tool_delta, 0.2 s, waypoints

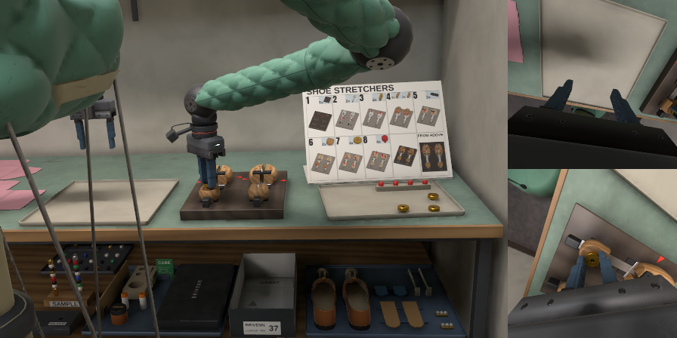R -139 425 1317, 0 100 0, -60 0 80, 25. L -441 335 1413, 0 100 0, 100 0 -9, 70. Base. Camera 507, -1 29 96, 100 5 0

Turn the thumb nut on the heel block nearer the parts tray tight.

R500500500500500554475 L500500500500500500500 B500500500
